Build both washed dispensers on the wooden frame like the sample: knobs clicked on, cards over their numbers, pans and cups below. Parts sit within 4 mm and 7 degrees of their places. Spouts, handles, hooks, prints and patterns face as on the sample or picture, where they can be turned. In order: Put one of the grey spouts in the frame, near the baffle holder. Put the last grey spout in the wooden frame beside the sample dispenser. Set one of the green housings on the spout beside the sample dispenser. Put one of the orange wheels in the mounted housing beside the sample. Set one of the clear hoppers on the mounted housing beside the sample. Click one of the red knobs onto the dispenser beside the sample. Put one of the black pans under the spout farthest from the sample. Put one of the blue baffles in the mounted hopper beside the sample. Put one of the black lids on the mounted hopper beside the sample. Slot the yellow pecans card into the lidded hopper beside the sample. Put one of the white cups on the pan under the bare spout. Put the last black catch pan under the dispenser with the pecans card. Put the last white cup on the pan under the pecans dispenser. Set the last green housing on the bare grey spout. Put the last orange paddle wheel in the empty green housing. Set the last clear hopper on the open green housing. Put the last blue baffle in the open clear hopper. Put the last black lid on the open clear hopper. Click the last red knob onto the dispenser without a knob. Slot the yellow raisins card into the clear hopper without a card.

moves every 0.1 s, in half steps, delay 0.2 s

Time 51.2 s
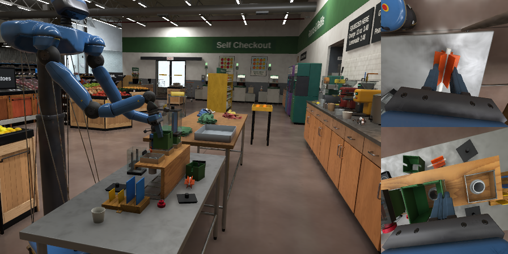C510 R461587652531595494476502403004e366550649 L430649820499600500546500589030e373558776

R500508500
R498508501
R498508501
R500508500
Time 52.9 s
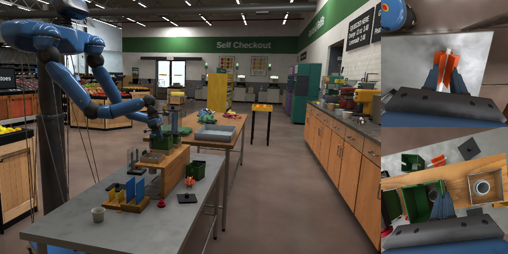C510 R462592652531595494476502403004e365551649 L430649820499600500546500589030e373558776

R500514500500500500514
hold
R498500501
hold
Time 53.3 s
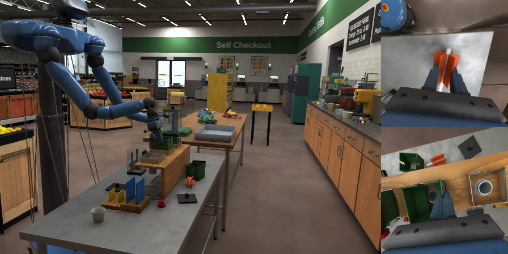C510 R461595652531595494476502403004e364551649 L430649820499600500546500589030e373558776

hold
hold
hold
hold
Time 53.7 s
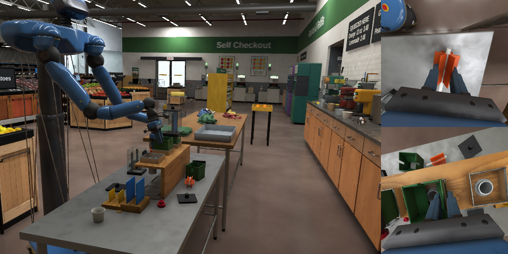C510 R461596652531595494476502403018e364551649 L430649820499600500546500589030e373558776

hold
R496486499 L500484500
R490468501500500500505 L502466499
R484452502 L511450500501504497500
R478446504 L523438498502510495500
R470460504499498504500 L540426494506516492500
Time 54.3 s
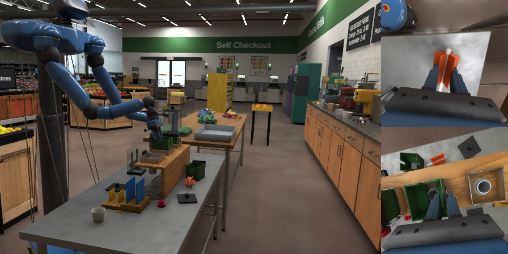C510 R460592652531595494476502403018e364552649 L431646820499600500546500589030e371559775

R459480504500496511500 L554418491507522489500
R441504502501492515500 L558412484507526489500
R426520501500490519500 L558410479509528488500
R419526499503490520500 L558410471508530487500
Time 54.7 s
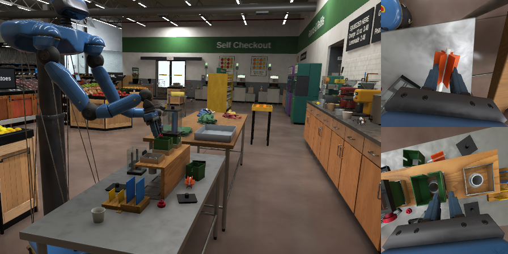C510 R452584653527596495478501402023e360554649 L440628819507600504558493581030e371560771

R422526496504492518500 L554408468508530487500
R435528485507496513500 L552408462510530486500
R452532479506500506500 L548410457510530486500
R463546473505506502500 L545412452510530488500
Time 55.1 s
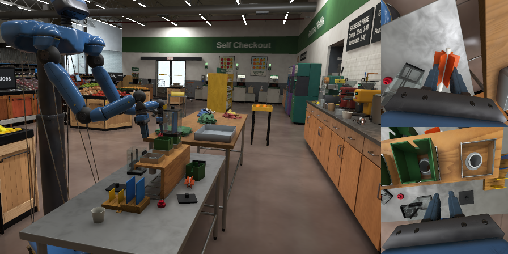C510 R437589653515599498484500401023e353558648 L452610813516598507572483568030e373560769

R469556473503508503500 L543412448510532488500
R476550479501506504500 L539412443510532486500
R483534489501504502500 L535412439510532486500
R492516494 L530416436510534488500
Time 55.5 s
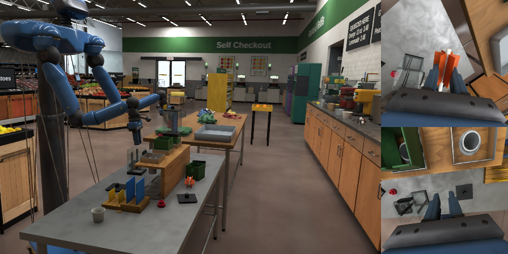C510 R428599648512599501481503402023e344562645 L462591803528595510583470547030e376559766

L527418433510534488500
L523420428510532486500
R500500500 L519420423510532486500
L516422420510534488500
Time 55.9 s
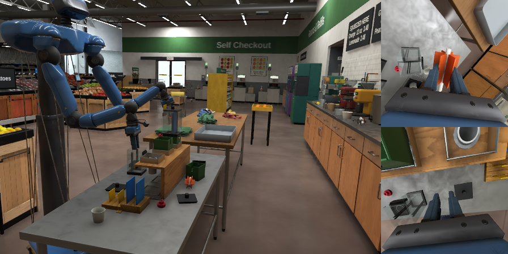C510 R426603646511599501479504402023e342563645 L469572789540591509588459522030e379558762

L513426417510534488500
L510432414510534488500
L506434411510534486500
L505436407510534488500
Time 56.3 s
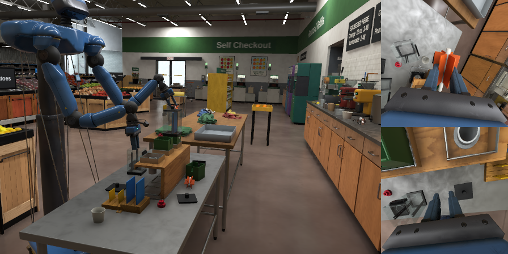C510 R426603646511599501479504402023e342563645 L472555771551586505586449496030e383557757

L504440405510534488500
L501446402509534490500
L500450398507534491500
L497456397507536491500
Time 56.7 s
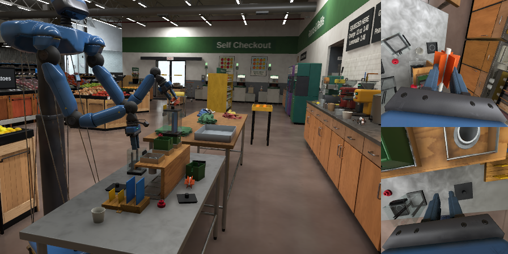C510 R426603646511599501479504402023e342563645 L474541751559581498577443470030e387555751

L497462403508532493500
L497476439505520496500
hold
hold
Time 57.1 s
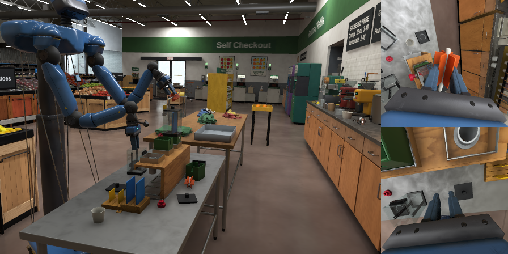C510 R426603646511599501479504402023e342563645 L473532729562577487562441449030e391552742

hold
hold
L500500500
L499494473504508499500
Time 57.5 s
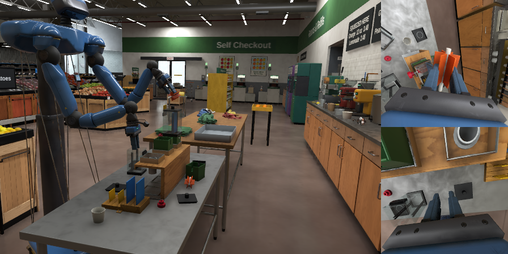C510 R426603646511599501479504402023e342563645 L473531726562577486560441446030e392551741

L498482429508522497500
L495478398509532497500
L496484387510534499500
L494494389511534502500
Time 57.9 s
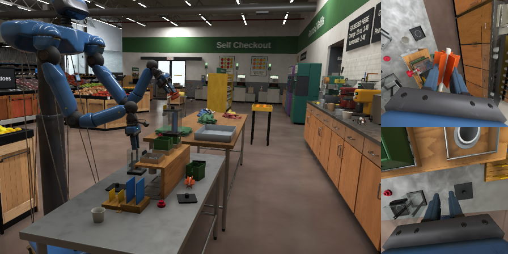C510 R426603646511599501479504402023e342563645 L473529719562577483556442440030e393550738

L496500393514534503500
L496510400515534505500
L494522406515534507500
L494532417517532511500
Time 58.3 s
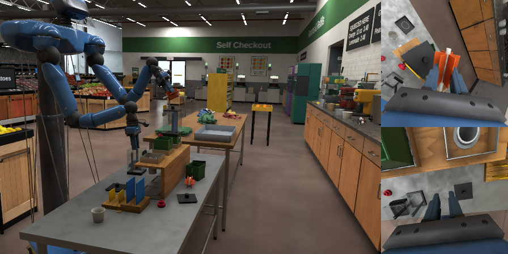C510 R426603646511599501479504402023e342563645 L472528692554580475536451421030e396544724

L495538427519530512500
L494546436519528512500
L493552445519528512500
L492558454520528514500
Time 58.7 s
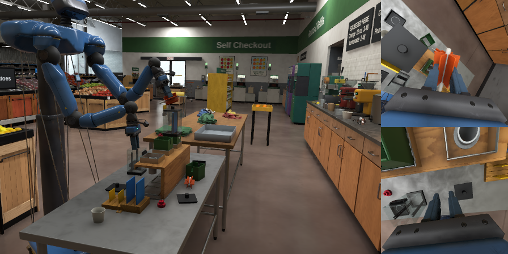C510 R426603646511599501479504402023e342563645 L471534676542587474521463409030e397540718

L493560462519528517500
L489566470519526519500
L487570477519526519500
L483576483519526519500
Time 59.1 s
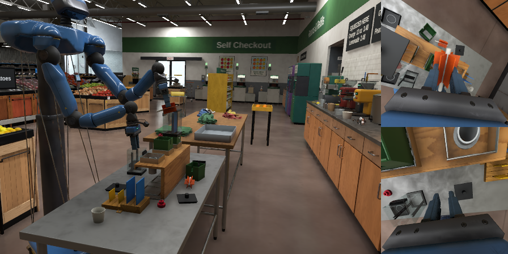C510 R426603646511599501479504402023e342563645 L470549665525595482502481402030e398535711

L481578490519524519500
L480578497517522517500
L479574501514518514500
L484562503510514511500
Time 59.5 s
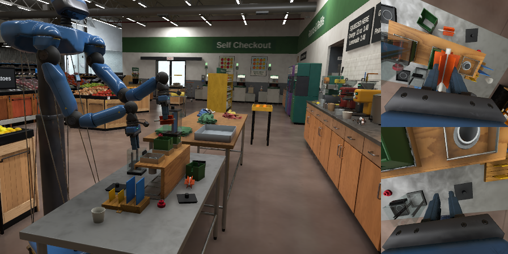C510 R426603646511599501479504402023e342563645 L467564662510599492487493401030e398532708

L489544504505508509500
L495526504
L499510503500500500500
hold
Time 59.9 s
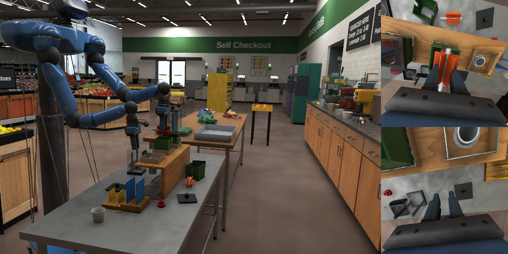C510 R426603646511599501479504402023e342563645 L463578662500600500476500403030e398532707

hold
hold
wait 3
L498502501
L496506501
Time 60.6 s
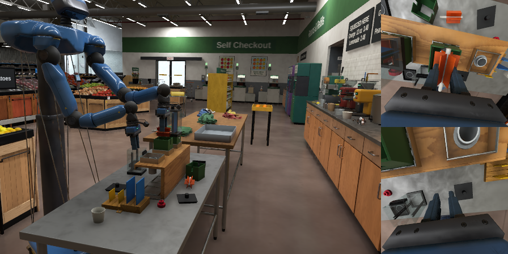C510 R426603646511599501479504402023e342563645 L463579662500600500476500403030e398532707

L497508503
L497510503503500501500
L497510503
L498510501
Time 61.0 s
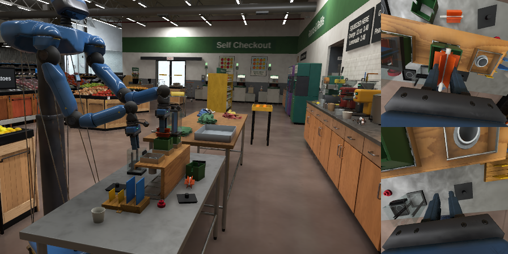C510 R426603646511599501479504402023e342563645 L463581663500600500476500403030e398533708

L500510500
L500510500
L498510501
L498510501
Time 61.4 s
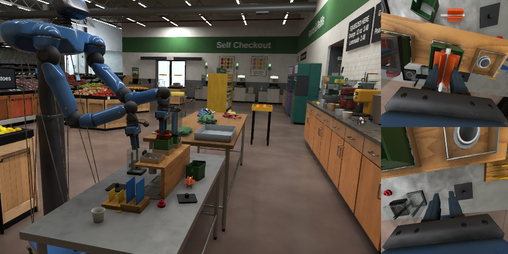C510 R426603646511599501479504402023e342563645 L462583663499600501476501403030e398533708

L500510500
L500510500
L500510500
L498512501
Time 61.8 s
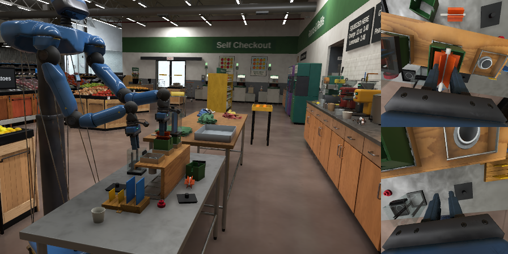C510 R426603646511599501479504402023e342563645 L462586663499600501476501403030e397533708

L498512501
L500510500
L500508500
L500508500
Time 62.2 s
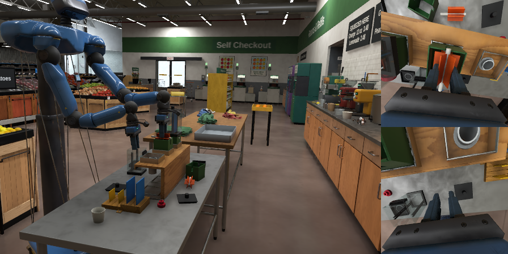C510 R426603646511599501479504402023e342563645 L462589663499600501476501403030e397534708

L500510500
L500510500
hold
hold
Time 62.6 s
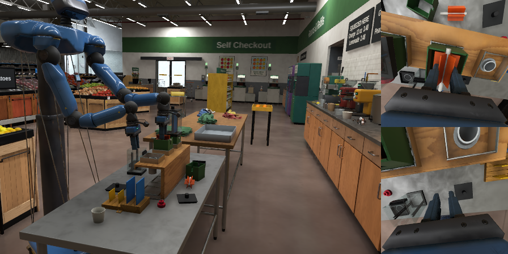C510 R426603646511599501479504402023e342563645 L462591663499600501476501403030e397533708

hold
L498500501
L498502501
L500512500
L500522500
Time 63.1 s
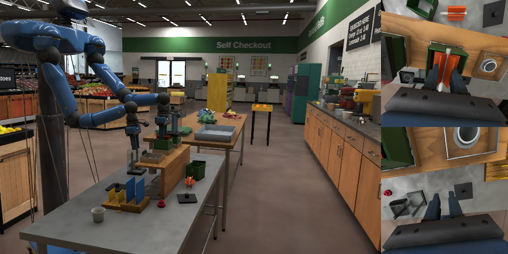C510 R426603646511599501479504402023e342563645 L462591663499600501476501403030e397534708

L500524500
L500518500500502500511
L498510501
hold
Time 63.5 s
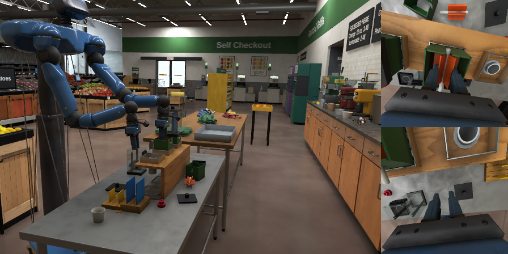C510 R426603646511599501479504402023e342563645 L462596663499600501476501403030e397533708

hold
L500500500
hold
hold
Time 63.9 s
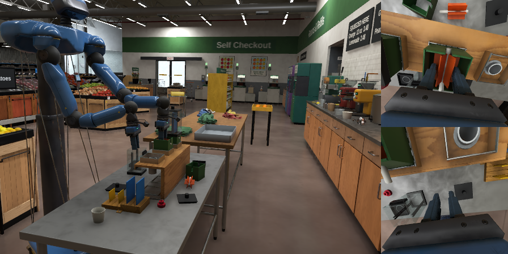C510 R426603646511599501479504402023e342563645 L462597663499600501475501403041e397533708

hold
L500482500
L500464500
L501448502
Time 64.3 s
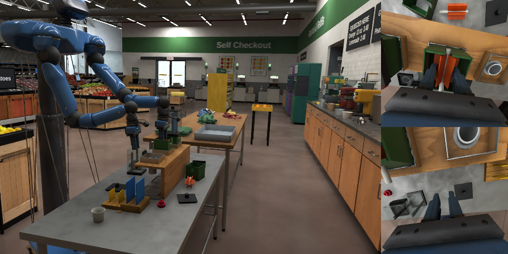C510 R426603646511599501479504402023e342563645 L462596663499600501475501403041e397533708

L504436501497498499500
L522424501496496495500
L537418504495494493500
L550414510494490489500
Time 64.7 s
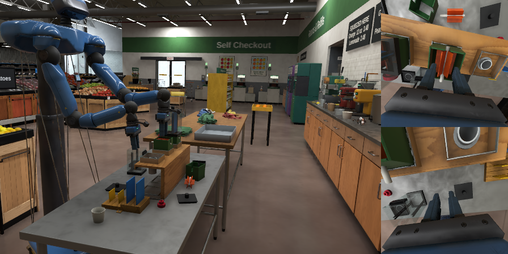C510 R426603646511599501479504402023e342563645 L464584663500600499476499403041e397533708

R501500502 L559410515493488486500
R500500513 L561410523493486486500
R500500530501500502500 L562414531493484486500
R500500553 L560418542492480484500
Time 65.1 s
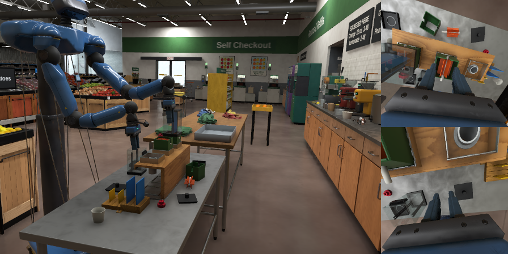C510 R426603647511599501479504402023e342563645 L477562666511599494485496401041e404526709

R500498572499500504500 L559420551490480484500
R501500587499498504500 L556428563490478484500
R501500597499498504500 L553436572490476484500
R498500601499500504500 L545450584491474486500
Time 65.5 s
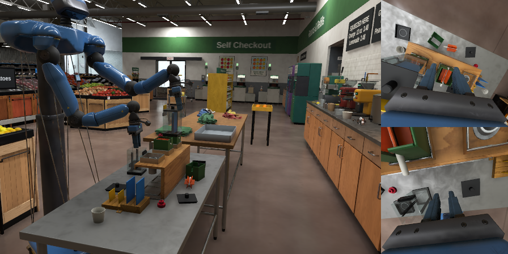C510 R426604662508600501480503402023e344562650 L490545677524597490500490401041e410521714

R498500601499500504500 L537462593492472488500
R498500601500498506500 L528480603492470490500
R498500601 L519496606493470492500
R495502599501498504500 L506514606494470494500
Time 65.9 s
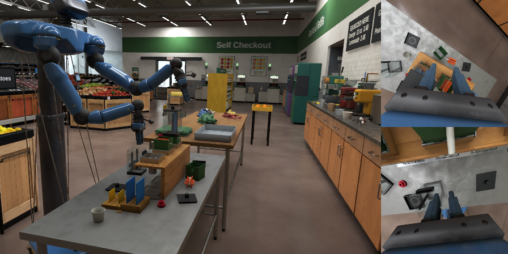C510 R426604684504600500481501402023e349559658 L498537697535593490519482404041e413523724

R491506594499498504500 L493526605492472496500
R491514582499500504500 L481536600493472498500
R492524562501500504500 L472544595494474500500
R494528536 L466550589494474502500
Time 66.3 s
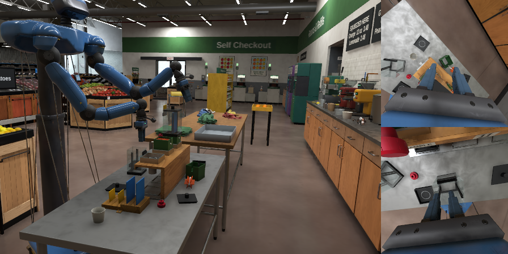C510 R425605702501600500482500402023e353556665 L498541717539592492537477410041e411530733

R497528516 L459554582495474504500
R499516504 L451556577495474504500
L446558575495476504500
L440558570493476505500
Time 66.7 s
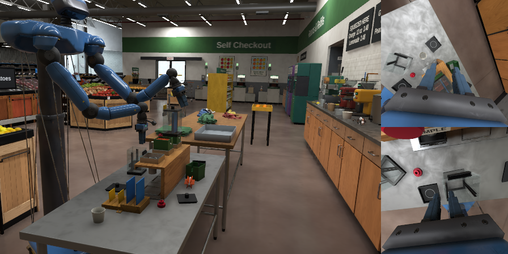C510 R424611709500600500481500402023e354554670 L489554739539592496557473422041e400544745

L434560566494474506500
L430562561494472506500
L428562553492472507500
R499500498 L423562547493474509500
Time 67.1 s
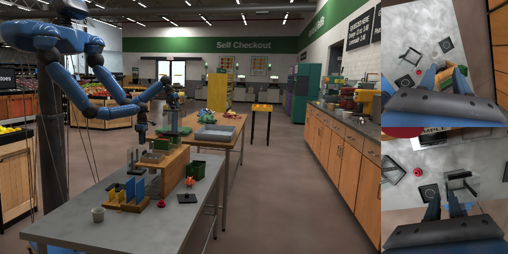C510 R424611709500600500481500402023e354554670 L477565752536593499570472434041e390553750

L422562543493472509500
L420562537493470509500
L417564530491470512500
L417566523491468512500
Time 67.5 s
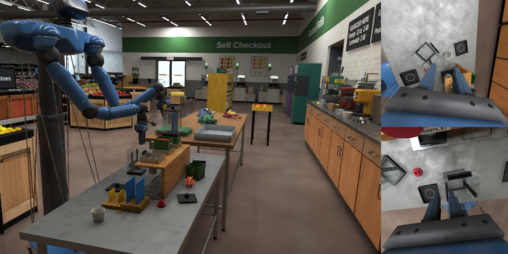C510 R424611709500600500481500402023e354554670 L458581763530595500585473455041e370563754

L421568517491466512500
L427568511492466513500
L434568505492466513500
L444570497493466515500
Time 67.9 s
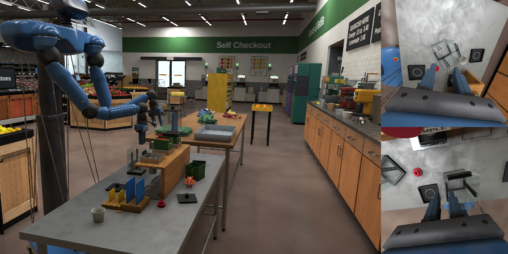C510 R424611709500600500481500402023e354554670 L442594767523597500595478477041e358567753

L452574492493466515500
L466578487495468515500
L477580483497468516500
L489574481498472513500
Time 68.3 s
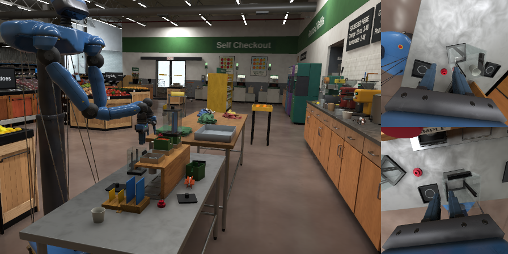C510 R424611709500600500481500402023e354554670 L430612766510599499599490506041e347569751

L497564480500476511500
L502548482501482508500
L504530488500490506500
L504514494501496502500
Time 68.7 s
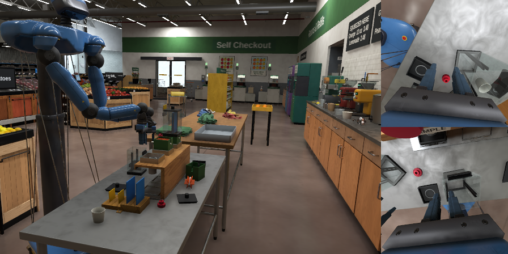C510 R424611709500600500481500402023e354554670 L428627761502600500597499525041e348568751

hold
L499500498500500500500
hold
R500502500 L500498500
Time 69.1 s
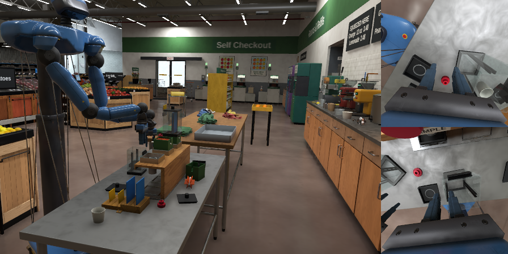C510 R424611709500600500481500402023e354554670 L429629761500600500596500527041e349568751

R499514503
R497528503
R499540503
R500546500
R500540500
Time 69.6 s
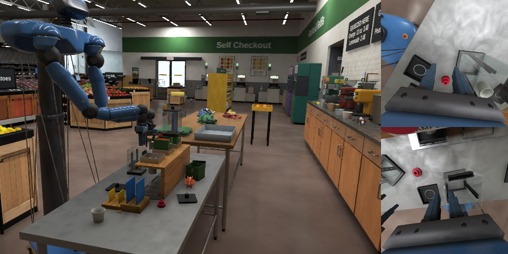C510 R424616710500600500482500402023e354554670 L429629761500600500596500526041e350568751

R498528501
R500512500
hold
hold
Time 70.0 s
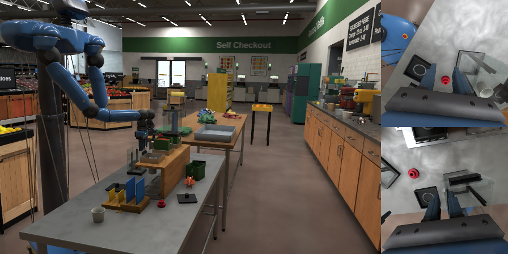C510 R424623710500600500481500402023e355553670 L429629761500600500596500526041e350568751

R498500501500500500477
hold
hold
hold
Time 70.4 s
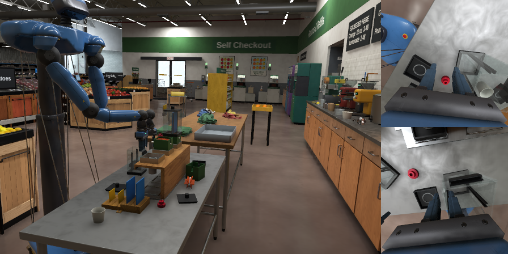C510 R424623710500600500481500402022e355553670 L429629761500600500596500526041e350568751

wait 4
R499498498500500500517
hold
R500500500
hold
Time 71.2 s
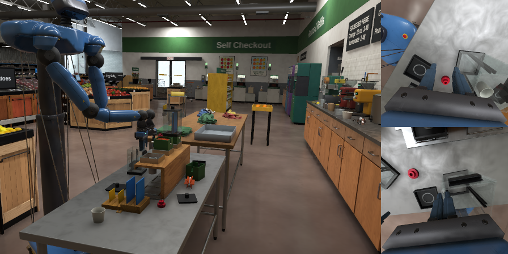C510 R424623710500600500482500402006e355553670 L429629761500600500596500526041e350568751

hold
hold
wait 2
R500486500
R500470500
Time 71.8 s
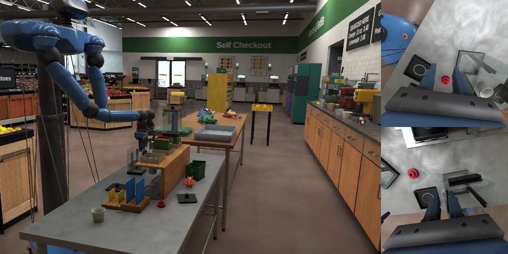C510 R424624710500600500482500402023e355553670 L429629761500600500596500526041e350568751

R500456500
R500448500
R500450500
R498462501
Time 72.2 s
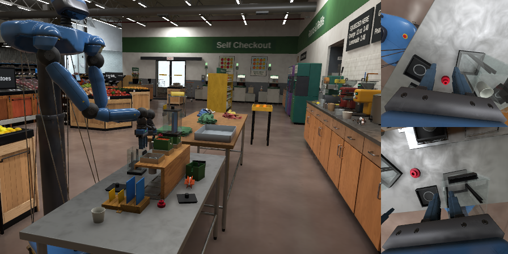C510 R424618710500600500482500402023e354554670 L429629761500600500596500526041e350568751

R500486500498500501500
R499506498
hold
R500504500
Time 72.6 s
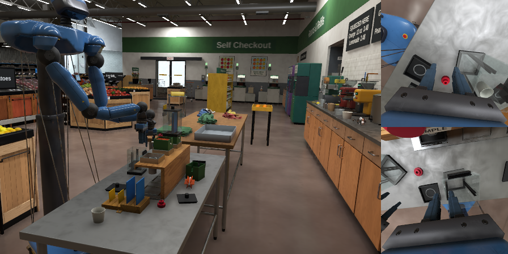C510 R424610710500600500482500402023e354554670 L429628761500600500596500526041e350568751

hold
hold
hold
hold
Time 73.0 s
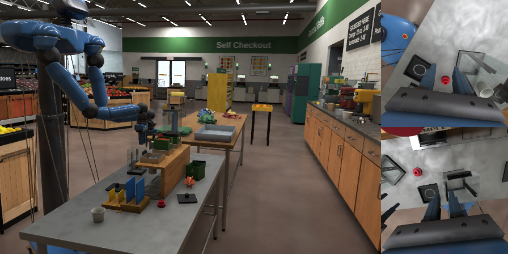C510 R424611710500600500482500402023e354554670 L429629761500600500596500526041e350568751

hold
R499512503500498500500
R499528503
R499540503
R501544502502500499500
R500538500
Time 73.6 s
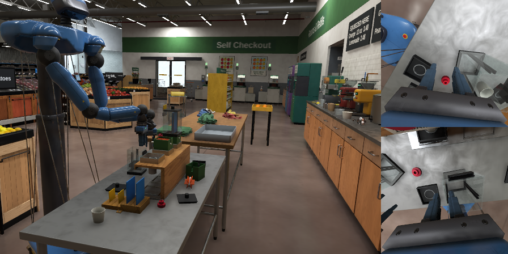C510 R424616710500600500482500402023e354553670 L429628761500600500596500526041e350568751

R499526498
R500512500
hold
hold
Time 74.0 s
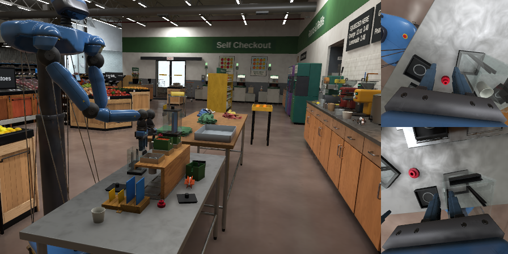C510 R424623710500600500482500402023e355553670 L429629761500600500596500526041e350568751

R498500501500500500477
hold
hold
hold
hold
